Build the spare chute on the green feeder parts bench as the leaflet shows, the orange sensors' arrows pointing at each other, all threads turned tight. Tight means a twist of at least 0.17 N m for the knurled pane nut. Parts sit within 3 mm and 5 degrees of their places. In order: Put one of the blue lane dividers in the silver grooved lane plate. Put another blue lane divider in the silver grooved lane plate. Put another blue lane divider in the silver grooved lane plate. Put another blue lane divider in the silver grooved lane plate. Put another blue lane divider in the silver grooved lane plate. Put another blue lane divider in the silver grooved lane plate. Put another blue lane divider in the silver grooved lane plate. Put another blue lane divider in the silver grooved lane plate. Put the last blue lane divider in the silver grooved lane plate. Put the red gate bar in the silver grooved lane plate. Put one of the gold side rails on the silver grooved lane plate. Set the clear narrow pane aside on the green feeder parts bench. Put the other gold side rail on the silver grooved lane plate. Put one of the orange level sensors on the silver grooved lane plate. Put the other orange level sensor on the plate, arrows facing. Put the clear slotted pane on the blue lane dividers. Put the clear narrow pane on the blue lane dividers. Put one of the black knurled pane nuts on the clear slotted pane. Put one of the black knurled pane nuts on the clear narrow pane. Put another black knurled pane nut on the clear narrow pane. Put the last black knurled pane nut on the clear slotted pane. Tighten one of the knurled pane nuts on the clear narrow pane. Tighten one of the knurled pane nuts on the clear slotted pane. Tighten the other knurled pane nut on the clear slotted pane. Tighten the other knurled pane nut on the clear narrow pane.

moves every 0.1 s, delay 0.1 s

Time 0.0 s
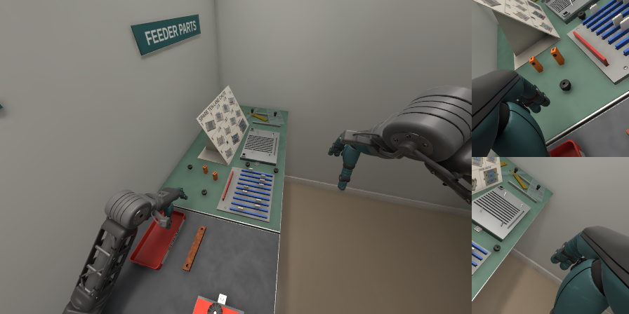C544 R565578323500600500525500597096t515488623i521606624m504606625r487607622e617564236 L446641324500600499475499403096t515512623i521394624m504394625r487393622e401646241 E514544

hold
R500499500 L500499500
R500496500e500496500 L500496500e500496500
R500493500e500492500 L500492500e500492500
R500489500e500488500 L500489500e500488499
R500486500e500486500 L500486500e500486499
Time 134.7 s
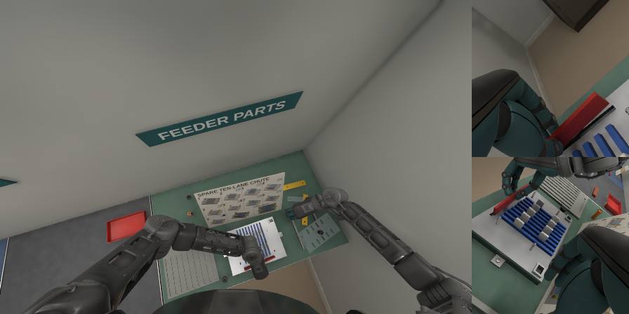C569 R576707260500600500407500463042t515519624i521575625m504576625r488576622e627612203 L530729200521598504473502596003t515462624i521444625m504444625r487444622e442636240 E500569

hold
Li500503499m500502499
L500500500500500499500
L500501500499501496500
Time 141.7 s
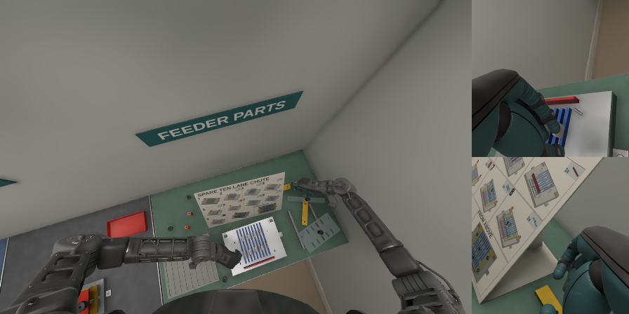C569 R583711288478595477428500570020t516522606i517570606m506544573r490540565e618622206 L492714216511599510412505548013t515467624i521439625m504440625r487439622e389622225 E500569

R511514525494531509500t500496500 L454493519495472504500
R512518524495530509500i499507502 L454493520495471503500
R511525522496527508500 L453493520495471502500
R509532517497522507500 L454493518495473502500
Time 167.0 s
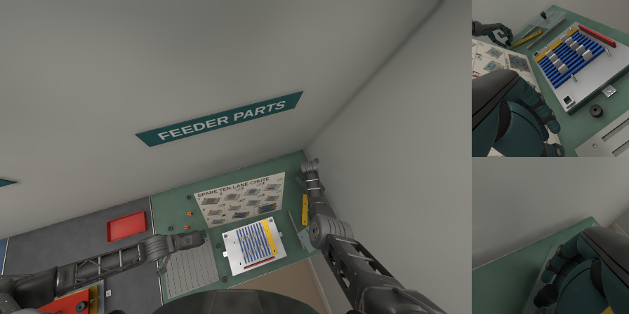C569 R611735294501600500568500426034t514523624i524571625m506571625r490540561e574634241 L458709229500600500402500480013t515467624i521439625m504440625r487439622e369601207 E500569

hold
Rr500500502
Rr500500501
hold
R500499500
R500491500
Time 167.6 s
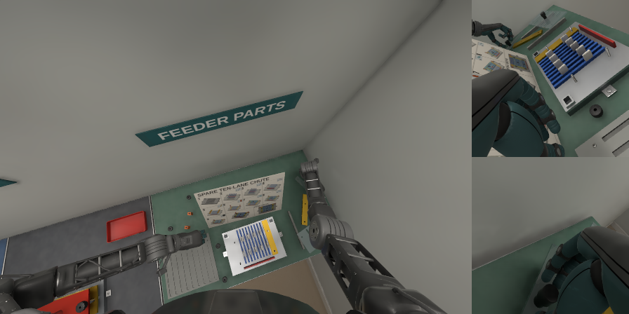C569 R611735295501600500568500426034t514522624i524571625m506572625r490540566e574634241 L458709229500600500402500480013t515467624i521439625m504440625r487439622e369601207 E500569

R500482500
R499473500
R499469500
R499470500
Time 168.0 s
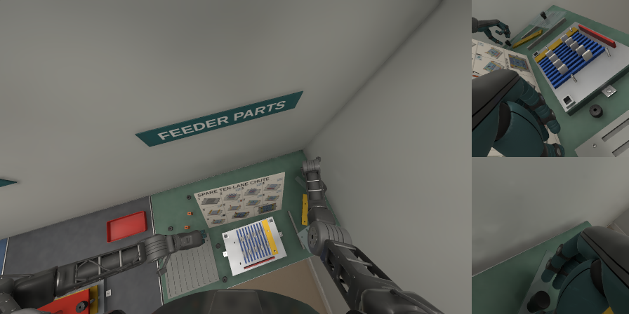C569 R611726295501600501568500426034t514522624i524571625m506572625r490540566e572638233 L458709229500600500402500480013t515467624i521439625m504440625r487439622e369601207 E500569

R500474500
R500484500
R500494500
hold
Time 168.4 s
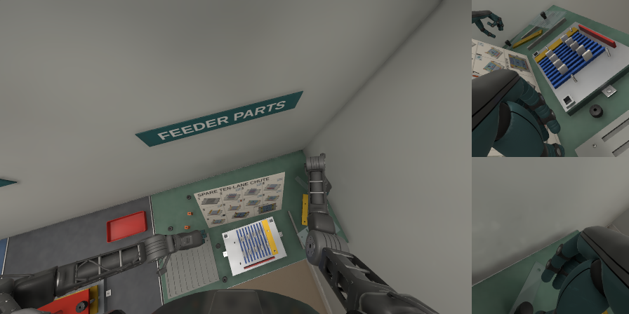C569 R611717294500600501568500426034t514522624i524571625m506572625r490540566e571639230 L458709229500600500402500480013t515467624i521439625m504440625r487439622e369601207 E500569

hold
Ri500502501m500499500
Rt500493502i498509503m499491495
Rt500481502i496521502m499481481
Rt501472500i494526499m500475463
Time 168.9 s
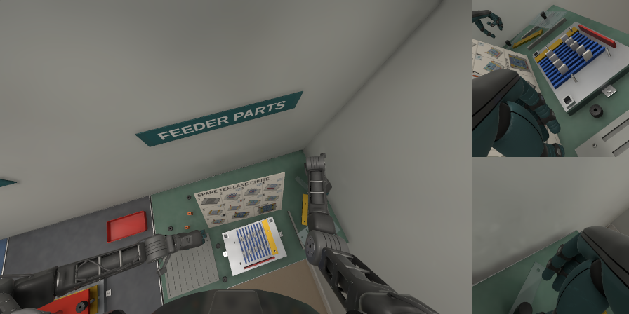C569 R611717294501600500568500426043t514514626i522582628m505560617r490540566e571639230 L458709229500600500402500480013t515467624i521439625m504440625r487439622e369601207 E500569

Rt501474497i494523496m501483458
Ri495513497m501494473
hold
Rm500500496
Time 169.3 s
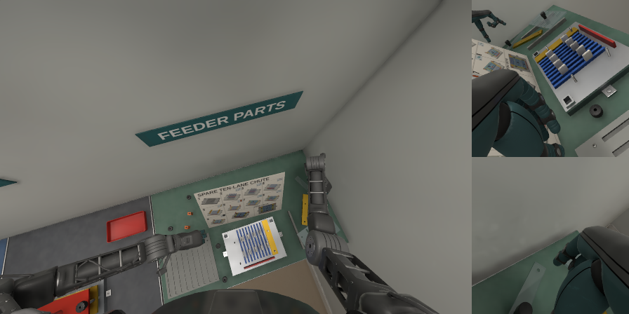C569 R611717294501600500568500426071t515489623i515605624m506544576r490540566e571639230 L458709229500600500402500480013t515467624i521439625m504440625r487439622e369601207 E500569

hold
hold
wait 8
R498500496501496498500t500515501i500489501
R496501492502492497500t500517500i500488501e500506477
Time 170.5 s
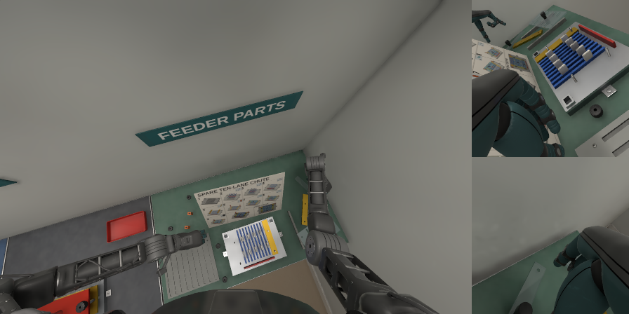C569 R611717294501600501568500427070t515489623i515603625m506544574r490540566e571639228 L458709229500600500402500480013t515467624i521439625m504440625r487439622e369601207 E500569

R493503486504488497500t500514497i500488498e500507467
R493502485505485497500t500510491i500490489e499506461
R492502484505484496500t501511484i501488482e499505459
R491503484505484496500t501510487i501490486e501503459
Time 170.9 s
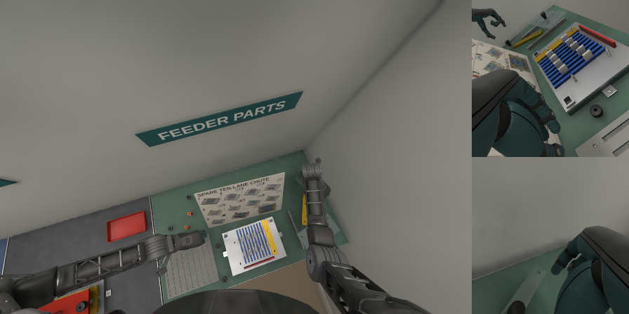C569 R609718289505600507580500440040t516509618i515584618m506544574r490540566e571642213 L458709229500600500402500480013t515467624i521439625m504440625r487439622e369601207 E500569

R491503484506484497500t499502498i500500501
R492502483506484497500t499505498i500497501m500500498r500500498
R492502483506484497500t499499500i500500499m500500501r500500501
R492504484506484498500t500503498i501495495m500500499r500500499
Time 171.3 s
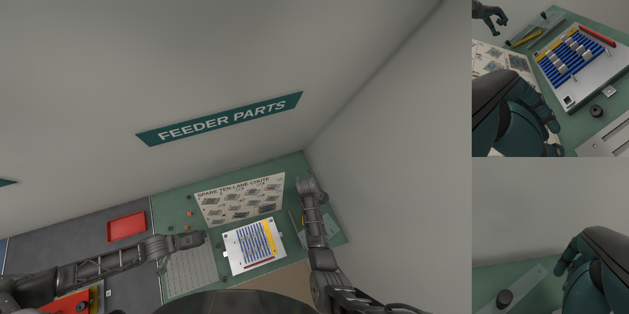C569 R605719283507598516592500460029t516517609i516577612m506544573r490540565e572641196 L458709229500600500402500480013t515467624i521439625m504440625r487439622e369601207 E500569

R493512486505486498500t500506499i501493496m500500497r500500497
R495520488505488499500t501509498i501491497r500500497
R497528492503493500500t500497499i500501499m500500502r500500502
R499531496501497500500t500496499i499505501
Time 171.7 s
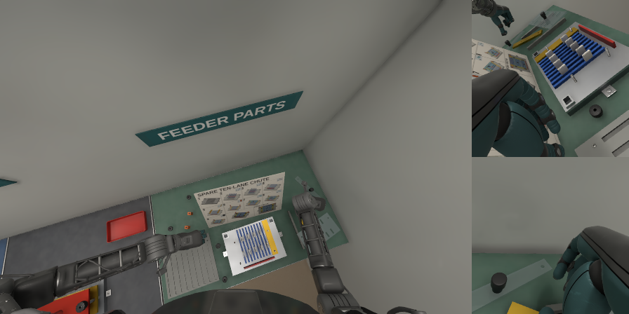C569 R603725277506597525598500478018t516523608i517569607m506544571r490540563e575640188 L458709229500600500402500480013t515467624i521439625m504440625r487439622e369601207 E500569

R499529501t500496499
R500524500
R500515499i500501500
hold
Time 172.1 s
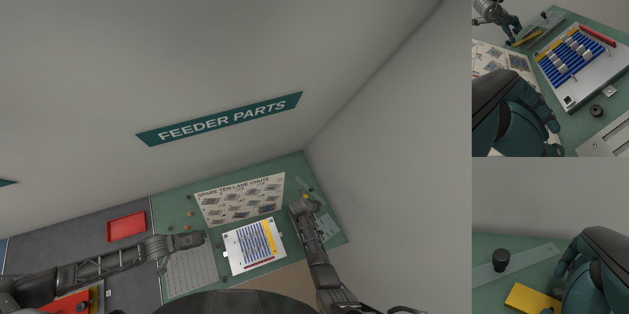C569 R603736277506597525598500479026t516519607i516575608m506544574r490541566e574641193 L458709229500600500402500480013t515467624i521439625m504440625r487439622e369601207 E500569

hold
hold
R501503507
R502506513
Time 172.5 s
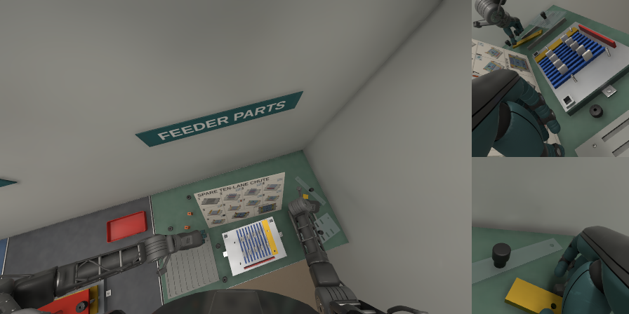C569 R603737277506597525598500479026t516519607i516575608m506544574r490541566e574641194 L458709229500600500402500480013t515467624i521439625m504440625r487439622e369601207 E500569

R502509515501499500500
R502512509
R501514504
R500512502
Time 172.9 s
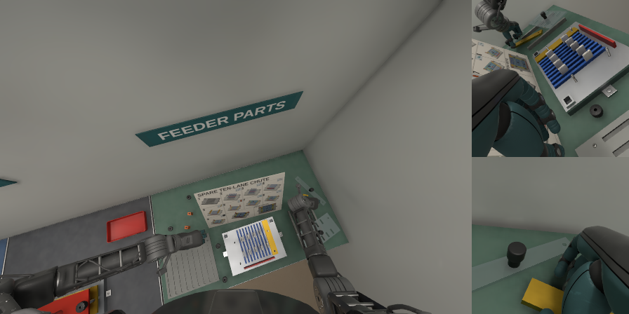C569 R603741282505596526598500480026t516519607i516575608m506544574r490541566e573642201 L458709229500600500402500480013t515467624i521439625m504440625r487439622e369601207 E500569

R500507500
R500504499
hold
Rr500500501
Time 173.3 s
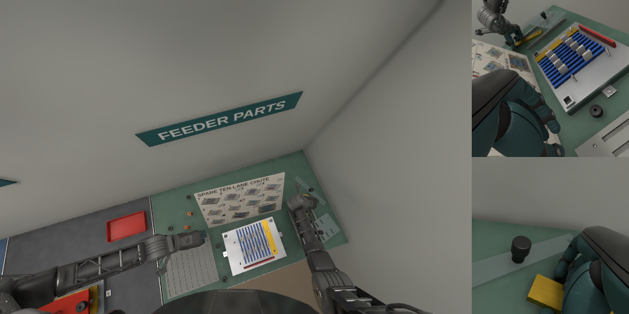C569 R603743282506597525598499480026t516519607i516575608m506544574r490540565e573642203 L458709229500600500402500480013t515467624i521439625m504440625r487439622e369601207 E500569

Rt501505500i501495500
R499503499501500501500
Ri501495500
Ri500495500
